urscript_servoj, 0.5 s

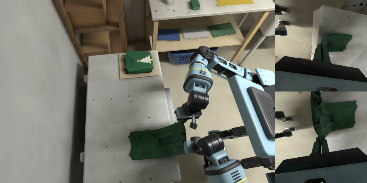R joints 147 27 -84 98 -77 93 -22, 518 -74 1018, 19 12 -97, 98 8 20, 5. L joints 150 26 -88 97 105 -89 -21, 518 63 1018, 21 -12 -97, 97 -7 22, 4. Torso joints 287. Base. Camera 742 225 1940, -2 -48 -88, -100 9 -3
servoj([2.5570, 0.4725, -1.4646, 1.7025, -1.3399, 1.6203, -0.3880]) # right
rq_move(244) # right
servoj([2.6182, 0.4515, -1.5408, 1.7000, 1.8358, -1.5558, -0.3740]) # left
rq_move(245) # left
set_torso([0.287])
set_base([0.000, 0.000, 0.0000])

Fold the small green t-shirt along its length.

servoj([2.5519, 0.4682, -1.4676, 1.6882, -1.3415, 1.6200, -0.3984]) # right
rq_move(248) # right
servoj([2.6123, 0.4478, -1.5438, 1.6862, 1.8344, -1.5554, -0.3843]) # left
rq_move(249) # left
set_base([0.025, -0.001, 0.0001])
